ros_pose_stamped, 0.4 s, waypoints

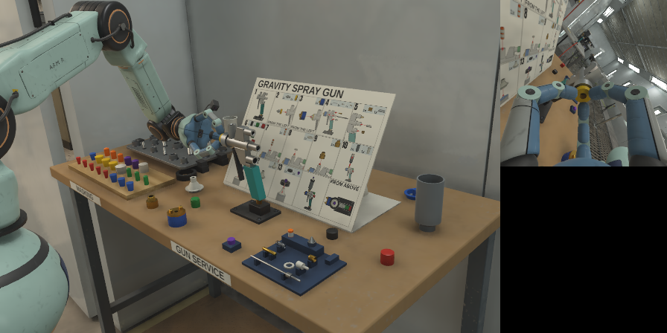R 484 -7 946, 0 -100 1, -91 1 41, 19, tips 0 -19 133, 15 9 133, -15 8 132. Base. Camera -170 -836 1268, 62 70 -35, 73 -68 -7
pose: {position: {x: 0.4842, y: -0.0072, z: 0.9457}, orientation: {x: 0.589, y: -0.384, z: 0.387, w: 0.596}}
gripper: {position: 0.0193}
thumb: {thumb_x: 0.0000, thumb_y: -0.0186, thumb_z: 0.1326}
index: {index_x: 0.0147, index_y: 0.0086, index_z: 0.1327}
middle: {middle_x: -0.0150, middle_y: 0.0084, middle_z: 0.1324}
base: {forward: 0.0000, left: 0.0000, turn_left: 0.000}

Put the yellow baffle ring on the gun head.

pose: {position: {x: 0.4841, y: -0.0238, z: 0.9459}, orientation: {x: 0.589, y: -0.384, z: 0.387, w: 0.597}}
gripper: {position: 0.0044}
thumb: {thumb_x: 0.0000, thumb_y: -0.0111, thumb_z: 0.1280}
index: {index_x: 0.0044, index_y: 0.0026, index_z: 0.1254}
middle: {middle_x: -0.0045, middle_y: 0.0023, middle_z: 0.1251}
base: {forward: 0.0000, left: 0.0002, turn_left: 0.001}
